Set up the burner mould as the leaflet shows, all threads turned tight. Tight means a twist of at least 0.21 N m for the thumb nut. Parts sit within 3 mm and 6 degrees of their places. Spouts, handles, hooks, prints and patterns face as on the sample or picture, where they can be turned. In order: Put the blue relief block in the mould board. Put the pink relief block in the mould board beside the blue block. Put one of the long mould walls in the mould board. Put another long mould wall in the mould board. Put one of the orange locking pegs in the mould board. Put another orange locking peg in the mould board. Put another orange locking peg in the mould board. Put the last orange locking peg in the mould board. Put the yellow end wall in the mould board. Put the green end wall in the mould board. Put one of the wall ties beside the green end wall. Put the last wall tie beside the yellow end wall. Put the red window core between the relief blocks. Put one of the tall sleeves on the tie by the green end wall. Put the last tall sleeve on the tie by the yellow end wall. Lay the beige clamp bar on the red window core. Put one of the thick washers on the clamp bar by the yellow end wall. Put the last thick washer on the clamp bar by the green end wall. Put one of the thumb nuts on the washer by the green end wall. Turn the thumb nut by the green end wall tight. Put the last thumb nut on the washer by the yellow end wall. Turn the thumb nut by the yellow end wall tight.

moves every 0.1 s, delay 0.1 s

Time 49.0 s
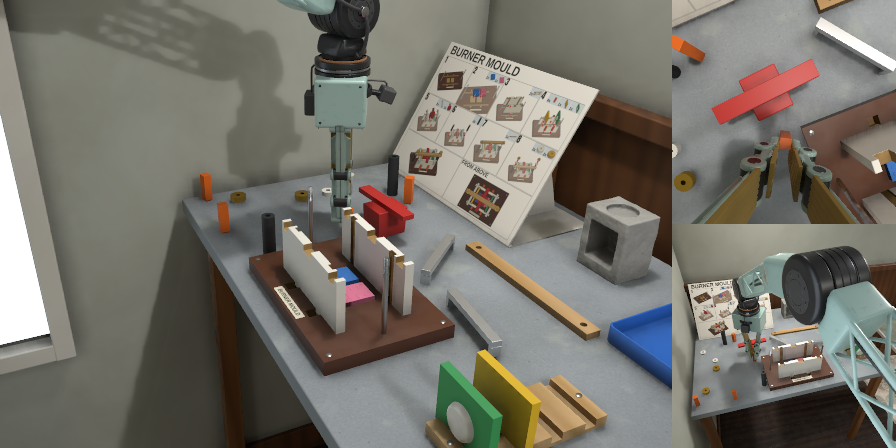C527 R505625521500600500494500400015e420492453

R498455488500495500500
R495451478500494501500
R494456469500494501500
R492465460499493501500
R491470455499493501500
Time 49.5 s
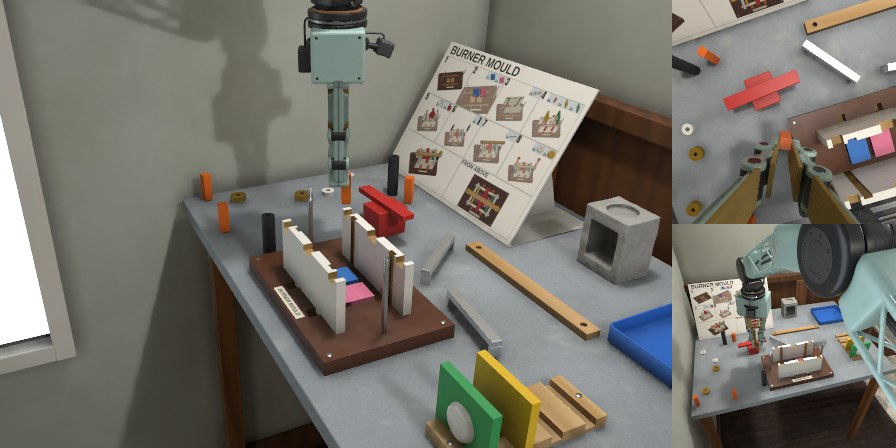C527 R503604513501600501502501400015e415474445

R491477451498492502500
R490482448498492502500
R489487448498492502500
R489489447498492501500
R490492446498492501500
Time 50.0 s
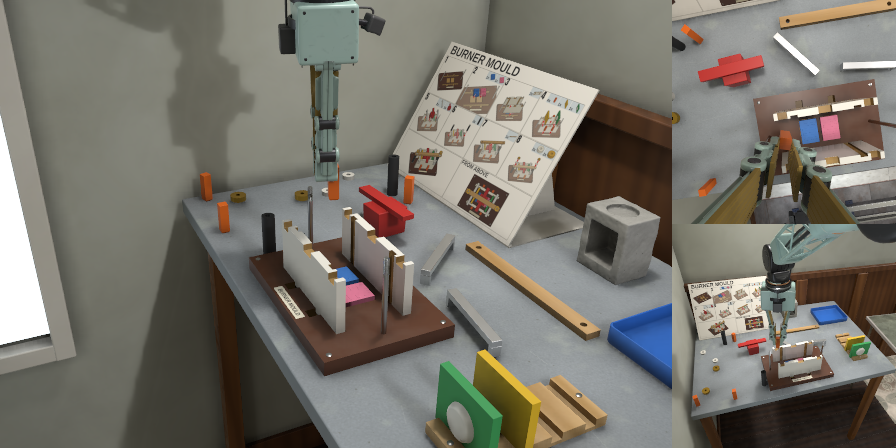C527 R498592487501600501516501401015e410453429

R490495446499492501500
R489500446499492501500
R489506447498492501500
R492521457498492501500
R495536469498493501500
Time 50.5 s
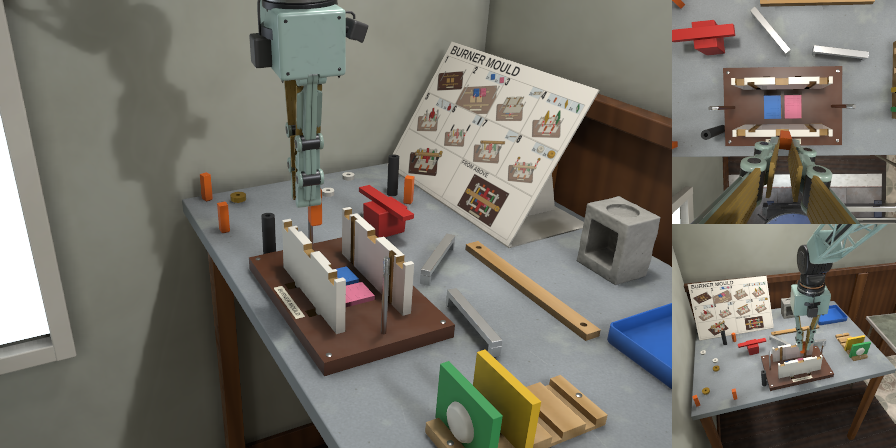C527 R492591460501600502531501405015e405439413

R497546484498494501500
R499546495498494500500
R500540500499495499500
R500531500500497499500
R500520500
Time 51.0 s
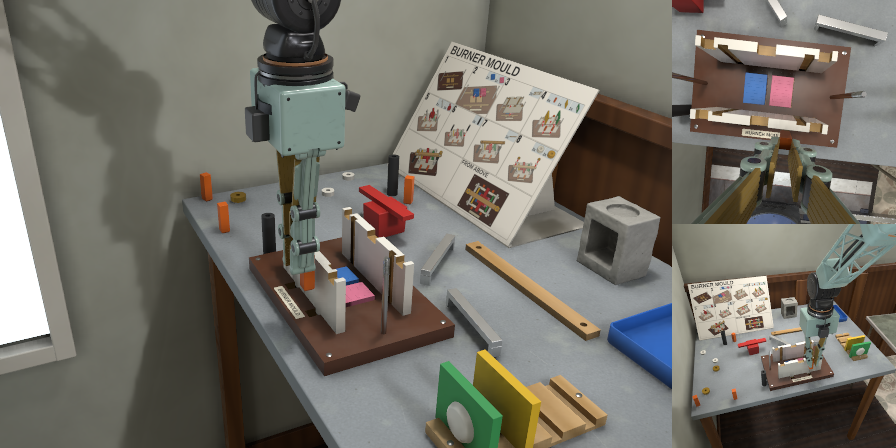C527 R490612451499600500542500409015e413447413

R500512500500499500500
R500506500500499500500
hold
hold
hold
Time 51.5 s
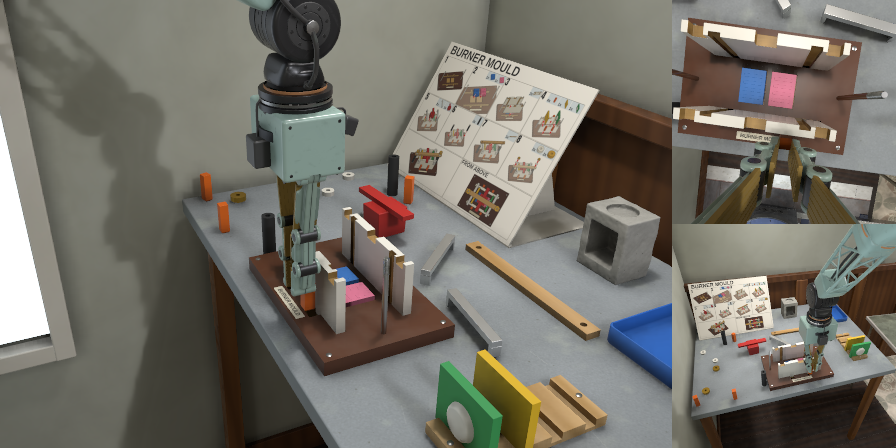C527 R491618451500600500543500410015e415450414

R501501501
R503502502
R504504502
R504505502
R503506501
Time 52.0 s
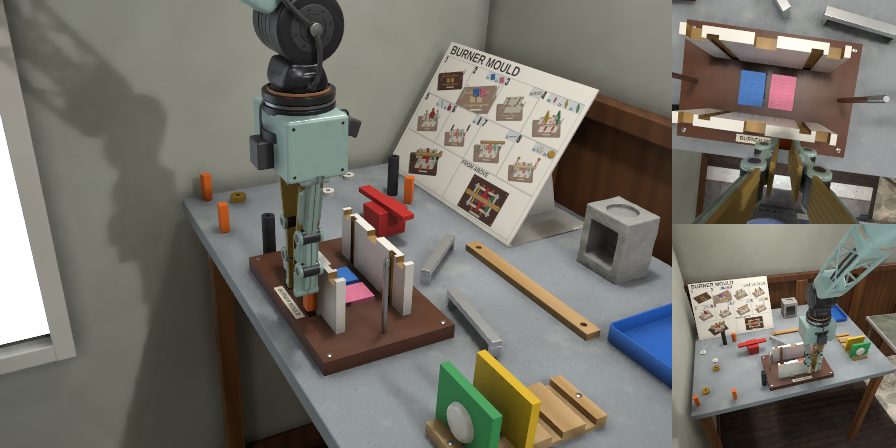C527 R492619452500600500543500410015e416451415

R501507500
R500508500
R500508500
R500508500
R500509500
